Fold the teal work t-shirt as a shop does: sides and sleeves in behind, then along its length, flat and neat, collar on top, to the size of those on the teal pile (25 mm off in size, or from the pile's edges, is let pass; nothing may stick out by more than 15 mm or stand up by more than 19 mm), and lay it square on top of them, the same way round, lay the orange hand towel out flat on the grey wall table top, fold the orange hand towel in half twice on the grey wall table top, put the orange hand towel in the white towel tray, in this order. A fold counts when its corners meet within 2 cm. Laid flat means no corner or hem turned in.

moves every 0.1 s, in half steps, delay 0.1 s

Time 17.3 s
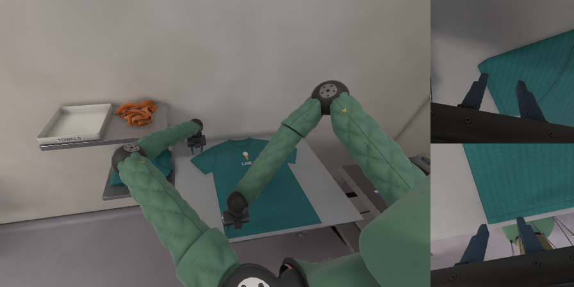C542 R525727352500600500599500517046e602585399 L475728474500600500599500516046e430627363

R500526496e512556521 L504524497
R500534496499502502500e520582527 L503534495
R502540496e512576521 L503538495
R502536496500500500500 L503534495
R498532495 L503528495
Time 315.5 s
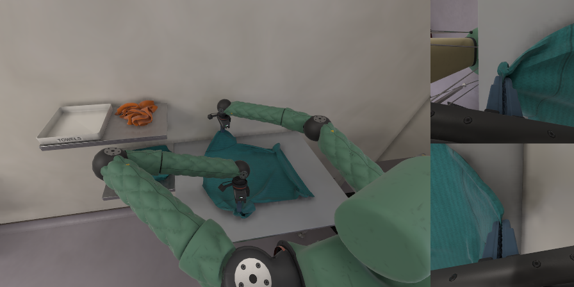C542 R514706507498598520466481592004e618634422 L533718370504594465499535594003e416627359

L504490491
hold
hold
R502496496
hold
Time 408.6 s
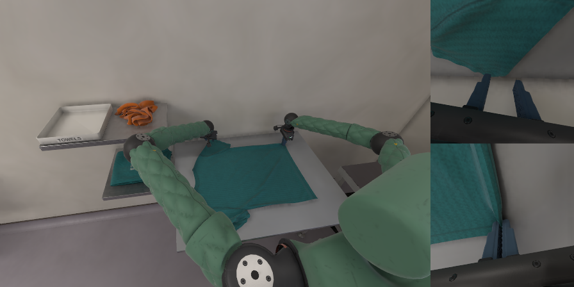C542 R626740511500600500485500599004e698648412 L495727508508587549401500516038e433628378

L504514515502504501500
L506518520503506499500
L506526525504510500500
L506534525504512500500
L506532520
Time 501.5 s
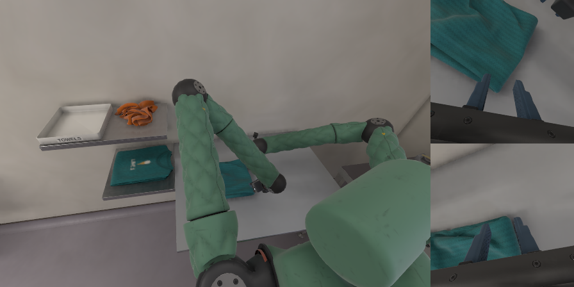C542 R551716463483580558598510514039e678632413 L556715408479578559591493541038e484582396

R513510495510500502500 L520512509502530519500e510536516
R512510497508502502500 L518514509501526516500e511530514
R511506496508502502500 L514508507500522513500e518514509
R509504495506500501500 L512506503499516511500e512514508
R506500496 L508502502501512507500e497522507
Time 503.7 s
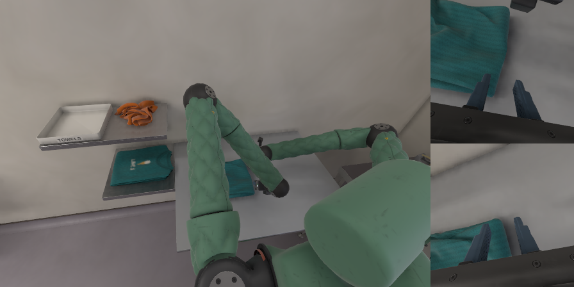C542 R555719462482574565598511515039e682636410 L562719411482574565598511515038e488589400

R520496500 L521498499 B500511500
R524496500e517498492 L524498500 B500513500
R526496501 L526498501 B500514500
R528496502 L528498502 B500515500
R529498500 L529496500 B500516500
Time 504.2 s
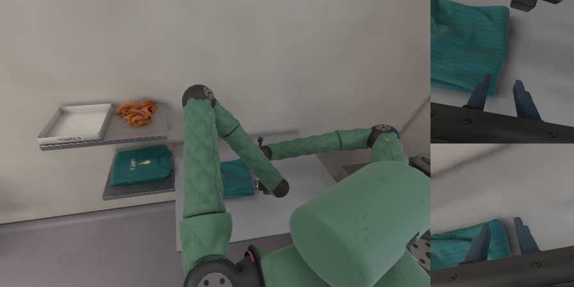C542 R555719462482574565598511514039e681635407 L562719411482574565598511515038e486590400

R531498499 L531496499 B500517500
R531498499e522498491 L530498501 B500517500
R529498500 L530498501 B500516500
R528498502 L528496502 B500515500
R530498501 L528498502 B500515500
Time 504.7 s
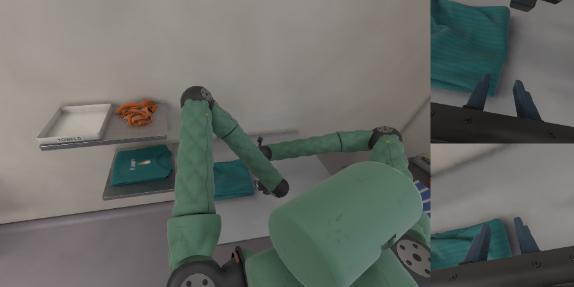C542 R555719462482574565598511514039e680634402 L562719411482574565598511515038e485591400

R526496501 L526496501 B500514500
R524498500 L525496499 B500513500
R520498500 L521496499 B500512500
R516496499e509500495 L515498501 B500510500
R512496499e504496497 L513498502 B500507500
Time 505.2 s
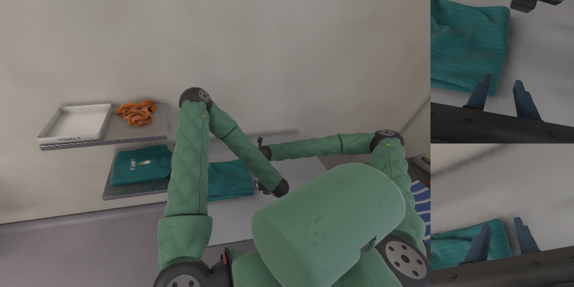C542 R555719462482574565598511514039e679634398 L562719411482574565598511515038e483593400

R509496500 L510498498 B500505500
L506498496 B500504500
R501496498
hold
L499498497
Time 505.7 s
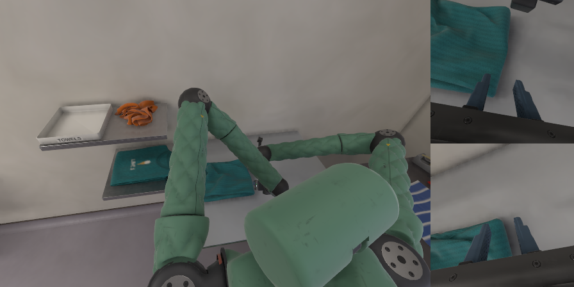C542 R554719462482574565598511514039e678633397 L562719411482574565598511515038e483593400

hold
hold
hold
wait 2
R499496497e497508501 L499496497e496508500
Re497510501 Le494510499
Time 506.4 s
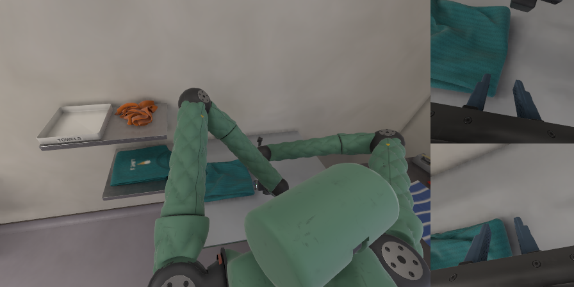C542 R554719462482574565598511514039e678634397 L562719411482574565598511515038e483593400

R499496497e499512502 Le492512498
Re497512501 Le493510497
Re499514502 Le491512496
Re500516500 Le489514495
Re500518500 L498496499e487516494
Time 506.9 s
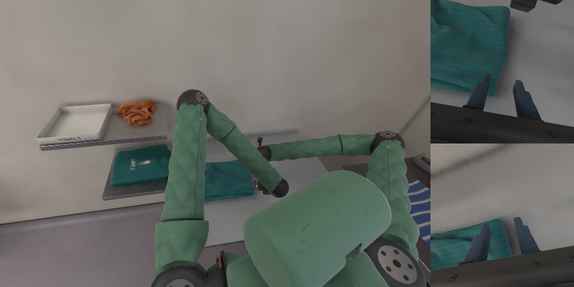C542 R554719462482574565598511515039e679636396 L562719411482574565598511515038e481594399

Re500520500 Le487516494
R498494499e501522498 Le486516491
Re501522498 Le486518491
Re501524498 Le485520490
Re501524498 Le485518490
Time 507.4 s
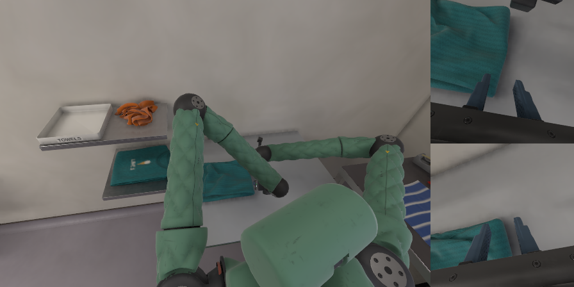C542 R554719462482574565598511515039e680640395 L562719411482574565598511515038e478597396

Re501526498 L499496497e485520490
Re501524498 Le485522490
Re501524498 Le485522489
Re501526498 Le485522489
Re499526497 Le485522489
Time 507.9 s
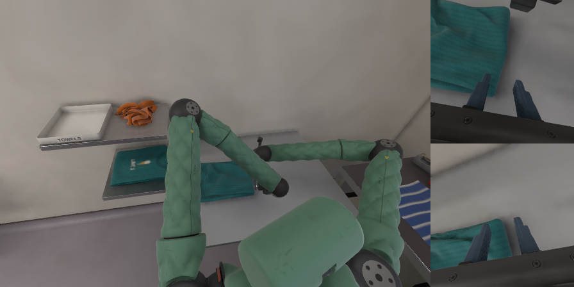C542 R554719462482574565598511515039e681645394 L562719411482574565598511515038e474600392

Re499526497 Le485524489
Re499526497 Le485526489
Re499526497 Le485526489
Re499528497 Le485526489
Re499528497 Le485528489
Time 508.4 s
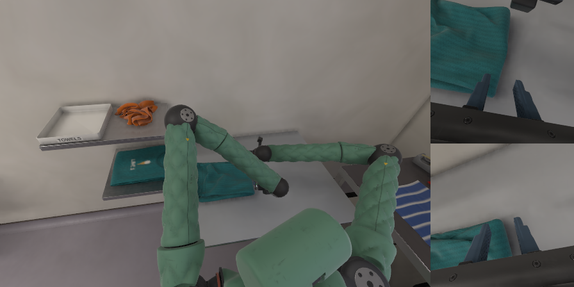C542 R554719462482574565598511514039e682650392 L562719411482574565598511515038e470604388

Re499528497 Le485526489
Re499526497 Le487526490
R499498497e499526497 L499498497e487526490
Re498522499 Le488524492
Re497520501 Le491522496
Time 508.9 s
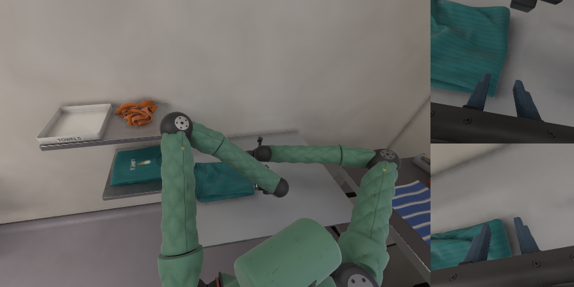C542 R555719462482574565598511515039e683656390 L562719411482574565598511515038e467609383

Re496516503 Le494520499
R498500499e496516503 Le496518500
Re496514503
L498500499
hold
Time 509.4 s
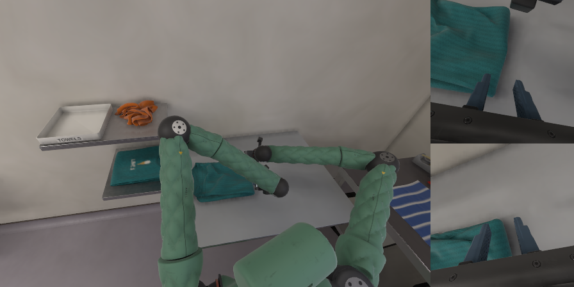C542 R554719462482574565598511515039e683658390 L562719411482574565598511515038e466610382

hold
R497498496
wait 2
R496504498 L496502498
R496510500502500501500 L496508500
R493518501 L495518502503500499500
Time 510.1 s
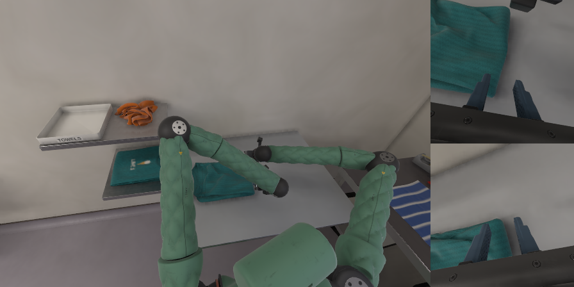C542 R554720462482574565598511515039e682658390 L562720411482574565598511515038e466611382

R491522500503500499500 L494524504504500500500
R488530501504500500500 L494530504504500500500
R488536501506500501500 L493534506506500501500
R493540501506502501500e487526514 L494540504
R496538500 L496538500504502502500
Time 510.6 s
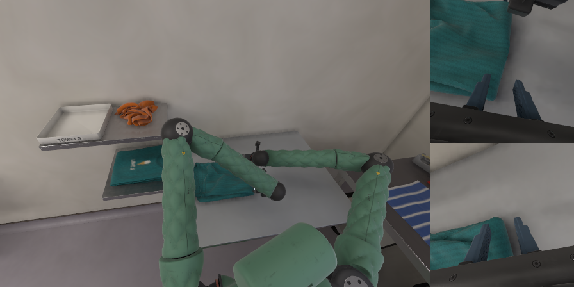C542 R552728463482571568598511515039e680663393 L560728413482571568598510515038e469616386

R496534498 L495534497
R496528498 L497528496
R496520498502500501500 L499522497
R497516496 L498516499e510516511
hold
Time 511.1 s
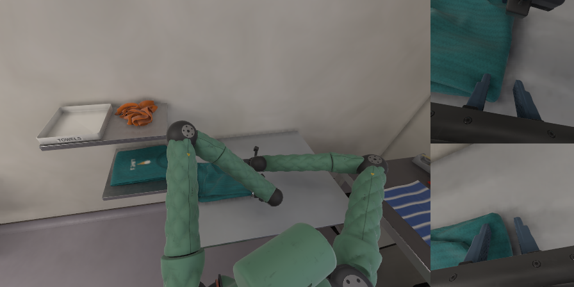C542 R552737463482570569598511514039e679668395 L560737413482571569598511515038e471620389

L499500497
L499498497501500498500
hold
R498498499
hold
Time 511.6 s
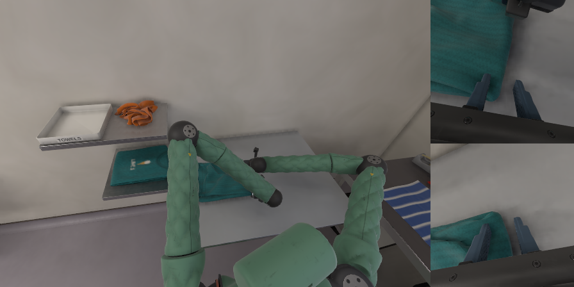C542 R551737463482570569598511514039e679668395 L560737413482570569598510515038e471620389

hold
hold
R496496498 L495498496
R493496497 L493498497
R488498497 L488498497
R486498496 L486498496
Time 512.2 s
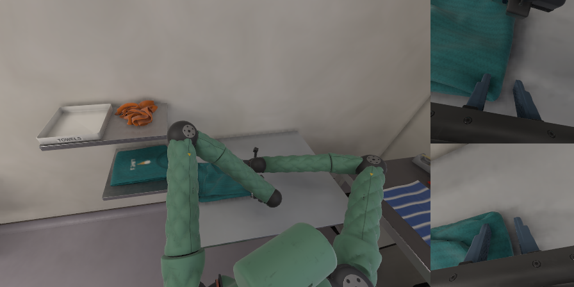C542 R550737463482570569598511514039e679668395 L559737413482570569598510515038e470620389

R482498496 L483498494
R480498495 L480498495
R482498496e481498511 L482498496
R486498496e487500509 L484496497
R488496497 L486496496
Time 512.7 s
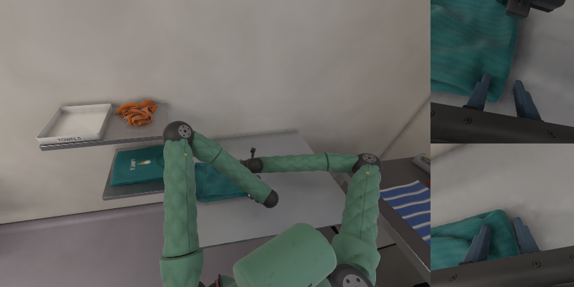C542 R546737463482570569598511514039e675668397 L555737413483570569598510515038e467620388

R491496496
R495498497500500500497 L495500496
hold
hold
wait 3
R499498497501500498503 L498498499
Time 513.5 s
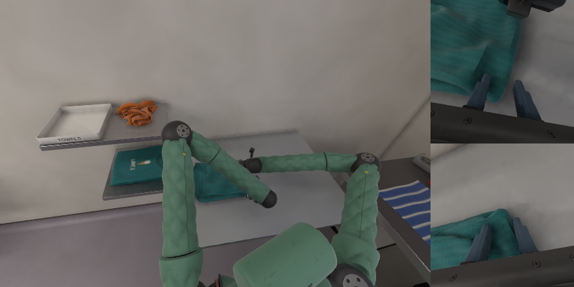C542 R545737463482570569598512514036e674668398 L554737412482570569598510515038e466620388

R499500497501500498505 L498500499
R501502498 L498502499
R501502498 L499504497
R501502498
R501500498 L499502497
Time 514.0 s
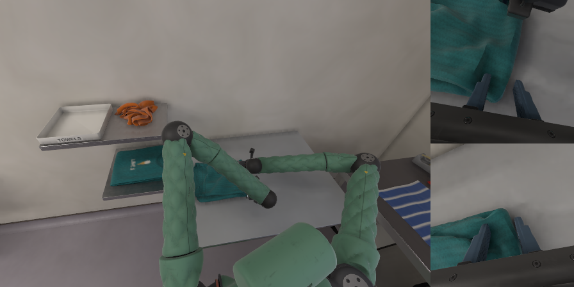C542 R546738463482570569598511514041e674668398 L554738412482570569598510515038e466620388

R501500498
hold
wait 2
R496498498500500500494 L496498498500500500495
R495498497500500500490 L495498497500500500489
R495498497 L495500497
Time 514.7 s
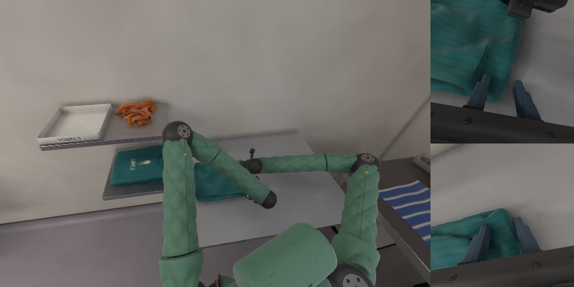C542 R546738463482570569598511514031e675669398 L553738412482570569598511515027e466620388

R495500497498500499492 L495500497498498499494
R494500499 L495500497
R494500499500500500494 L495500497501500498495
R495500497 L493500497
R495500497501500498493 L493500497500500500493
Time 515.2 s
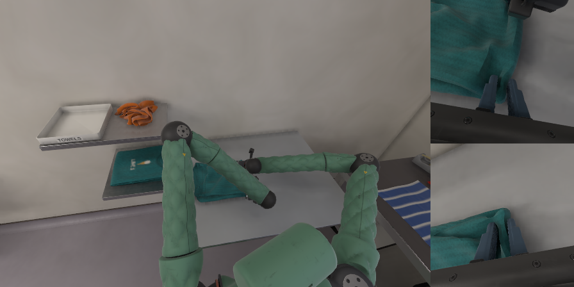C542 R545738462482570569598512514019e674669398 L552738412482570569598510515017e465620388

R493500497 L494500499
R493500497500500500494 L494500499498500499496
R495500497 L493500497
R494500499500500500495 L493502497500500500495
R494500499498500499495 L495502497500500500495
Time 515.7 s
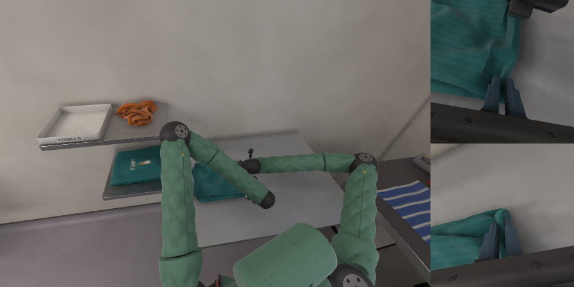C542 R544738462482570569598511514009e673669399 L551738412482570569598511515007e464620388

R495500497 L495500497
R495500497
hold
L496502498
hold
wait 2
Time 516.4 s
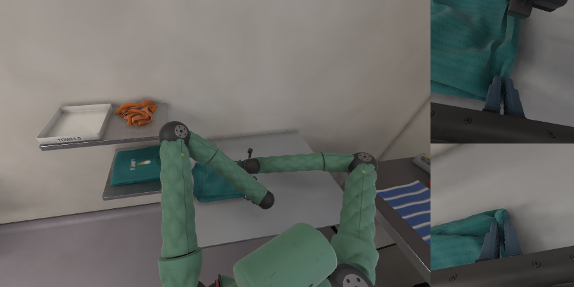C542 R543738462482570569598511514009e672669399 L551738412482570569598511515007e464620388

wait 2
R496490498e495496502 L496490498
R495478497e493488501 L495478497
R493460497e498484499 L493460497
R493444497e496478498 L493446497
R495430497e498466495 L495432496
R496420498501500498500e496464494 L497420496501500498500
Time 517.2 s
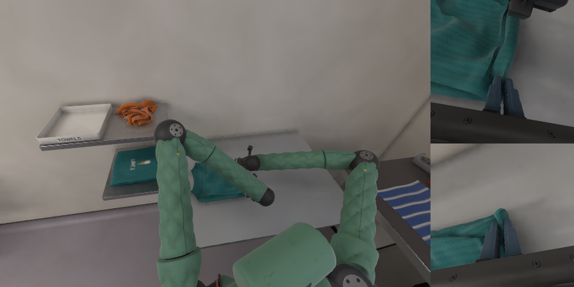C542 R542730462482571569598511514009e672662398 L549730412482570569598511515006e459613382

R498414499502500496500e499464493 L496414498500500496500
R498416499502500496500e497460492 L497416501
R497416501502500496500 L497416501502498496500
R498416499 L500416500502498496500
R500414500500500496500e495464491 L497416501e468470465
